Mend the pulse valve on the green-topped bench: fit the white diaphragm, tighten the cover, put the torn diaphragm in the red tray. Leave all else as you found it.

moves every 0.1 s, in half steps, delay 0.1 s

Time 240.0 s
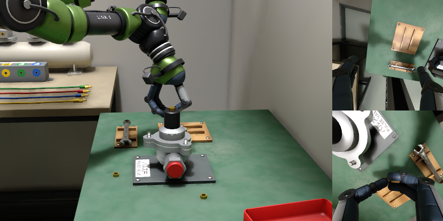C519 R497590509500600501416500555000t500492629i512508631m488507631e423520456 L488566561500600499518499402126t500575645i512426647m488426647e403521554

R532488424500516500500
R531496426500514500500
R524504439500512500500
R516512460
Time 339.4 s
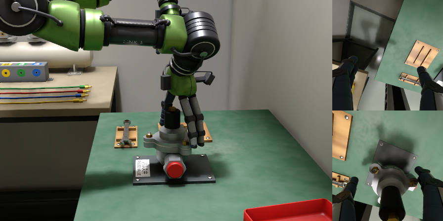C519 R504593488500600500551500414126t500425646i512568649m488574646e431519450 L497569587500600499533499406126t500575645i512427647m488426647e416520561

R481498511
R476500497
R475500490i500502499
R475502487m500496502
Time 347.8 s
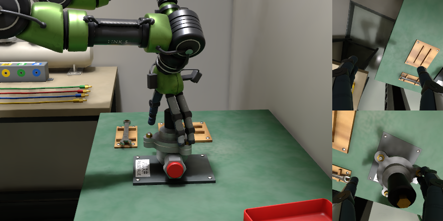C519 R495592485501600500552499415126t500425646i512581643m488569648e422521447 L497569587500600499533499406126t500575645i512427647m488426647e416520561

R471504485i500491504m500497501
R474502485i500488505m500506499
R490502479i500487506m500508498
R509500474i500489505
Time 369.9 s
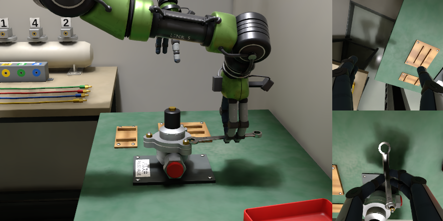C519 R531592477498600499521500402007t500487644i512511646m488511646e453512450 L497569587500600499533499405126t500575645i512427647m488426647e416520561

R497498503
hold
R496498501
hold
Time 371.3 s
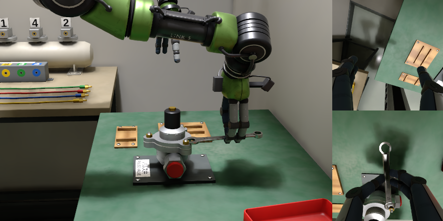C519 R531592477498600499520500402007t500487644i512511646m488511646e453512450 L497569587500600499533499406126t500575645i512427647m488426647e416520561

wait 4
R496498498
hold
R495496497
hold
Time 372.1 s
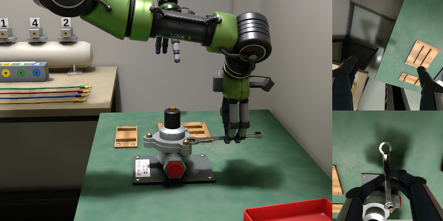C519 R531592476498600499520500402007t500487644i512511646m488510646e453512449 L497569587500600499533499406126t500575645i512427647m488426647e416520561

R495498497
R495498497
R492498497
R490498498
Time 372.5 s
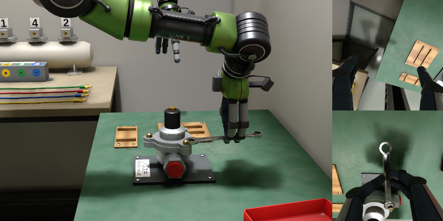C519 R530592476498600499520500402007t500487644i512511646m488510646e452512449 L497569587500600499533499406126t500575645i512427647m488426647e416520561

R487500498
R487500498t500521490i500482492
R486498496
R488498495
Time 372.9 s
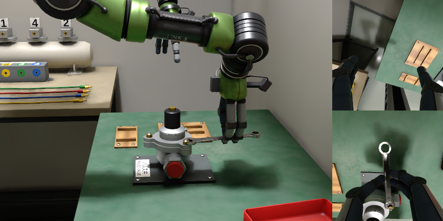C519 R529592476499600499520500402007t500487645i512511646m488510646e450513449 L497569587500600499533499406126t500575645i512427647m488426647e416520561

R488498495
R492498497
hold
hold
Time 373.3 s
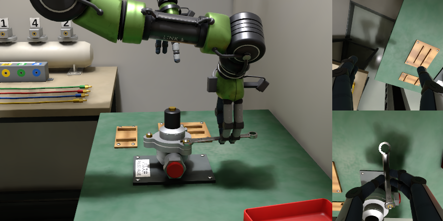C519 R528592475499600499521500402007t500487645i512511646m488511646e449513449 L497569587500600499533499406126t500575645i512427647m488426647e416520561

R497500497500504503500
R499502493501508504500
R499502490501510504500
R499500487501512502500
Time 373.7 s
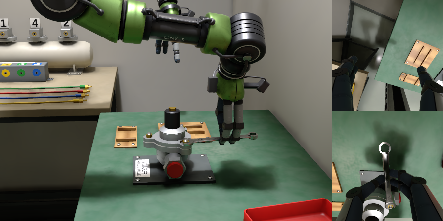C519 R528593475497600500518500402007t500487645i512511646m488511646e450513449 L497569587500600499533499406126t500575645i512427647m488426647e416520561

R499500480500522500500
R499498472500534500500
R497498466500542500500
R494498463500544500500
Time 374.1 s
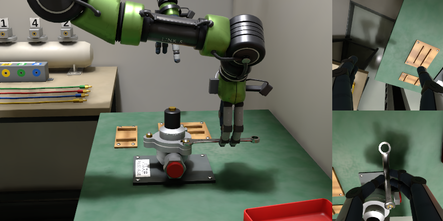C519 R528593472496600500504500400007t500486645i512511646m488510646e447514447 L497569587500600499533499406126t500575645i512427647m488426647e416520561

R491500463500544500500
R490500464500542500500
R488500465500542500500
R487500466499542498500
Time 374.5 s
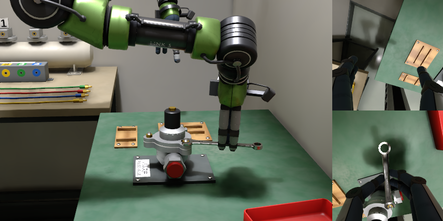C519 R528593466496600501479500402007t500486645i512511646m488510646e441517445 L497569587500600499533499406126t500575645i512427647m488426647e416520561

R484500466497542500500t500521490i500483492m500482491
R481500466498542501500
R478500466500542500500
R475500469500542500500
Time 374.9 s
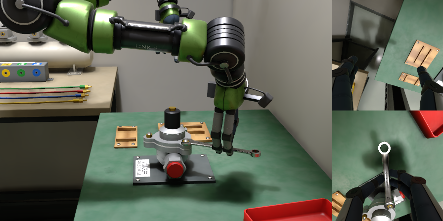C519 R526593461497600501455500411007t500486645i512510646m488510646e434519444 L497569587500600499533499406126t500575645i512427647m488426647e416520561

R474500470500542500500
R472500471500542500500
R469500471500542500500
R466502474500542500500
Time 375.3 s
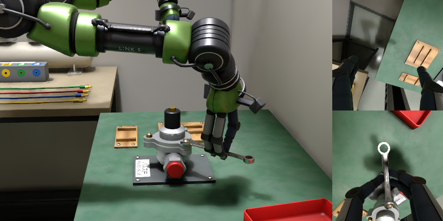C519 R522593456497600503435500424007t500485645i512510646m488509646e426520444 L497569587500600499533499406126t500575645i512427647m488426647e416520561

R465502475498542501500t500523489
R465502478498542501500
R467502481498536501500
R471502485500528500500
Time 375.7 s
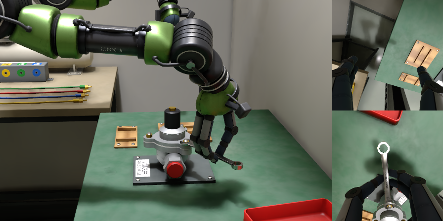C519 R518593452498600503418500443007t500485645i512509645m488509645e419521444 L497569587500600499533499406126t500575645i512427647m488426647e416520561

R479500491500516500500
hold
R489502496498502501500
hold
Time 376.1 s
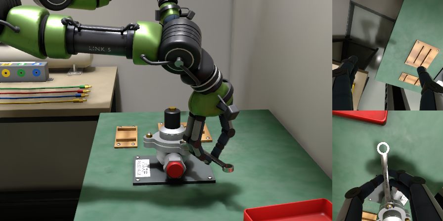C519 R516593451499600503413501451007t500484645i512509645m488509645e416521444 L497569587500600499533499406126t500575645i512427647m488426647e416520561

Rt500525488i500486494
hold
R493500498498496501500
R498500501498490501500
R505500503501486502500
